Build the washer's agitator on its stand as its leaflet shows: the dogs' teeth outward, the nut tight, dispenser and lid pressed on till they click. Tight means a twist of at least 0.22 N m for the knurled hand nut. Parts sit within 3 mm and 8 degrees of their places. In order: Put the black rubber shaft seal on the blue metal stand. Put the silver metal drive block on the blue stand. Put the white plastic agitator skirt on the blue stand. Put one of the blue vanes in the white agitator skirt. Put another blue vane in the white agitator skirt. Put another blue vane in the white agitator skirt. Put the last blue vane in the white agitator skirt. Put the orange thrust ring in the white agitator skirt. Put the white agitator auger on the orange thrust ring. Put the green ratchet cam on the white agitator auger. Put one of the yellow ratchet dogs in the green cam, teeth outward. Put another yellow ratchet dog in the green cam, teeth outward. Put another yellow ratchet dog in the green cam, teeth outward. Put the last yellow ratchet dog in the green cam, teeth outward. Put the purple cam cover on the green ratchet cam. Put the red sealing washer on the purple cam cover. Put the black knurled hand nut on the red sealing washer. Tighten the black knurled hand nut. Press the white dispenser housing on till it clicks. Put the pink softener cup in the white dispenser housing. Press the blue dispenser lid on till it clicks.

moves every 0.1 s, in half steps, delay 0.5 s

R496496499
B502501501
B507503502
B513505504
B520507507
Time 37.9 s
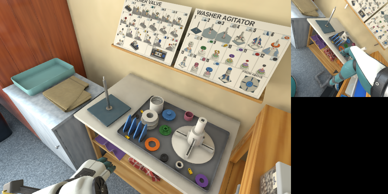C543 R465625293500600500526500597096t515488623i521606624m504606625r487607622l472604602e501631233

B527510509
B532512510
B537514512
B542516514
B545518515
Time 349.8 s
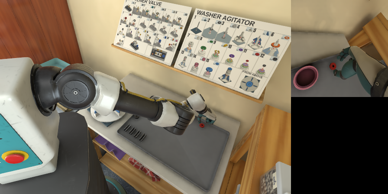C543 R595689405500600500600500509039t515520624i524574625m506574625r490540567l478539560e527605342

hold
R495498497
Rt499505500i500496500m500495500
hold
Rm500495500
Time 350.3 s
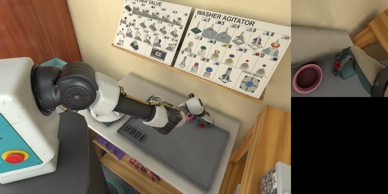C543 R595697406500600500600500510039t515520624i524574625m506574625r490540567l478539560e521613348

Rt500505500i500496501m500495500
Rt500505500m500495500
Rt500505500i500496500m500495500
Rt500506500i500494500m500495500
Rt500501500i500493500m500500499
Rm500501500
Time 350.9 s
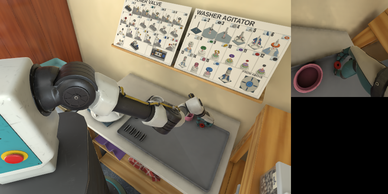C543 R595697406500600500600500510032t515522625i524570625m506569625r490540567l478539560e520613348

Rt500504499i500498499m500498499
Rt500509498i499497499m500496499r500500498l500500498
Rt500510498m500495499r500500497l501500497
R495496497i499497499m500496499
R495492497r500500497l501500497
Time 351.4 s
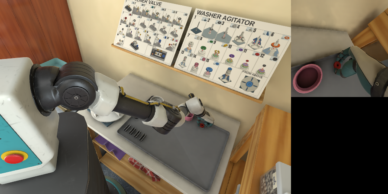C543 R595696406500600500600500510025t515525625i524564626m506565626r490540567l478539560e520613348

R493484496500506500500r500500497
R486476494500516500500
R472468495500520500500t501508498r500501497l500501498
R453468494500518500500
R436466495500512500500
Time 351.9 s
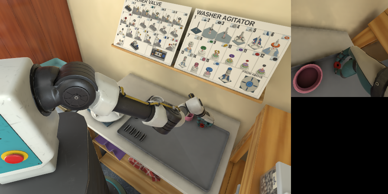C543 R595696406500600500600500510023t515526625i524563626m507564625r490540564l479539558e521613348

R420468497500510500500
R408470507498508501500
R404472520499508502500
R402476536501508502500
R405480547500506500500
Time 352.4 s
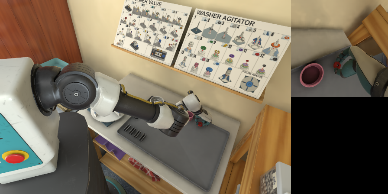C543 R591692405500600500600500499023t515526625i524563626m507564625r490541560l479540555e526607342

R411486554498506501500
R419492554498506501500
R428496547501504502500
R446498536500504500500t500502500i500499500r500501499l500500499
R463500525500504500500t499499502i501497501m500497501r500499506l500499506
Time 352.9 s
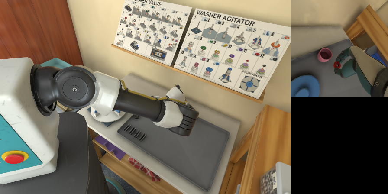C543 R567685408501600500599500489023t515526624i524563626m507564625r490541560l479540554e530601338

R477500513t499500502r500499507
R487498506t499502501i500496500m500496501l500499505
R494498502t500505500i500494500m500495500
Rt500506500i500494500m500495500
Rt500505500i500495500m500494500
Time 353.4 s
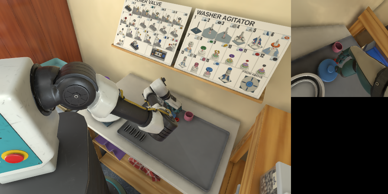C543 R547683421500600500599500484012t516534623i523560625m506561624r490541559l479540554e516619345

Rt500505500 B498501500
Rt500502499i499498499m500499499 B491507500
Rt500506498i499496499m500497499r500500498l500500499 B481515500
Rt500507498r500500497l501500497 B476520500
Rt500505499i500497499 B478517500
